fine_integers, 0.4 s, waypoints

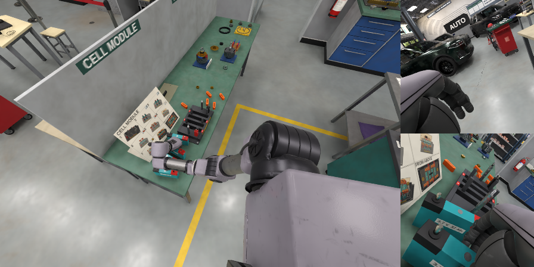R 416 -446 904, 0 0 -100, -32 -95 0, 21, tips 15 29 124, 22 66 125, 5 66 125, -12 41 58, -27 38 53. L 228 276 1050, 30 -14 -94, -95 -10 -29, 42, tips 15 -18 124, 23 -75 125, 5 -75 125, -13 -76 122, -34 -76 109. Base. Camera 173 -66 1779, 10 -51 -86, -98 -19 0
41597,-44628,90398,-30996,5076,-22,2121,1484,2943,12403,2213,6566,12511,500,6563,12542,-1154,4076,5774,-2732,3834,5290,22849,27557,104954,-22032,20360,-4802,4170,1521,-1831,12391,2302,-7505,12518,500,-7497,12535,-1335,-7576,12173,-3411,-7585,10934,0,0,0

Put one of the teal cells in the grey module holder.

41714,-44710,91998,-31041,4905,-101,708,1786,5349,11502,2114,5375,12115,500,5267,11942,-1161,4329,5566,-2742,3971,5087,22874,27517,105005,-22032,20357,-4807,4138,1528,-1808,12394,2280,-7473,12513,500,-7427,12499,-1342,-7561,12172,-3428,-7565,10935,-3,-38,4
